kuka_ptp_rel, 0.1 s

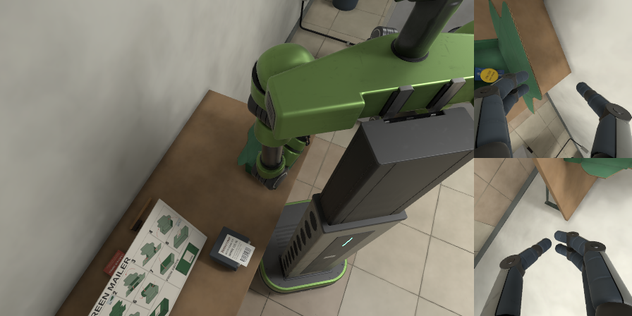R joints 12 10 110 16 -103 -104, 549 -176 1026, 15 78 -61, -34 62 71, 4, tips 0 -11 145, 12 11 147, -12 10 146. L joints -56 -4 141 -84 -104 -160, 357 147 1151, 30 59 -75, 81 26 52, 74, tips 0 46 145, 12 -45 147, -12 -45 147. Torso joints 693. Base. Camera -374 395 2043, 48 -7 -88, -17 -99 -1

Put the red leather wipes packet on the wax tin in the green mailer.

R: GRIP(4.1)
L: PTP_REL {A1 4.89, A2 0.03, A3 0.20, A4 -0.84, A5 -1.09, A6 -1.01}
L: GRIP(75.0)
